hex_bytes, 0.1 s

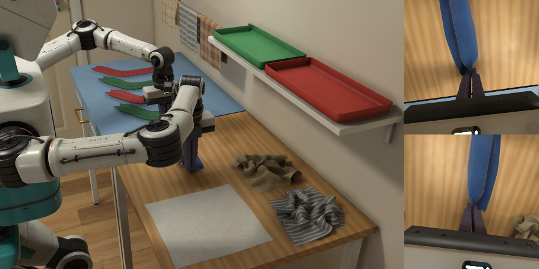R -34 753 1127, -2 100 5, 92 0 39, 4. L -117 754 1325, 2 100 -5, -92 0 -39, 5. Base. Camera 1554, 0 50 87, 100 0 0

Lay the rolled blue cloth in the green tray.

8047FF7AB800800800FB48057FC7AE800800800FC1800800800
